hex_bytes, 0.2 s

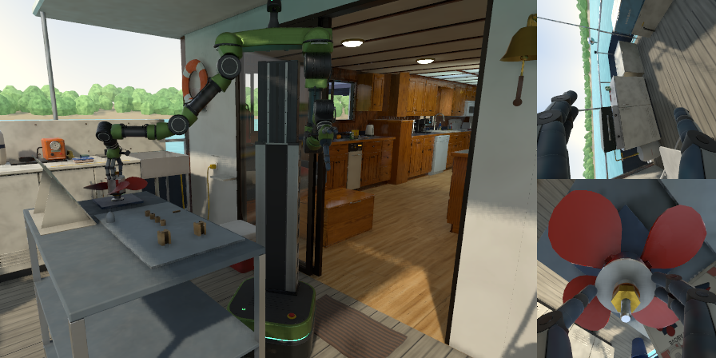R -780 310 1637, 0 100 -1, -1 -1 -100, 76, tips 0 -49 145, 12 41 147, -12 46 147. L 225 125 1182, -1 37 -93, 1 93 37, 126, tips 0 75 145, 12 -74 147, -12 -74 147. Base. Camera 456, 0 20 98, 100 0 0

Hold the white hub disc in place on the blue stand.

8008008008008008008B38008F67C68007427D48007427E0800800800800800800000800800800800800800800800800800800800
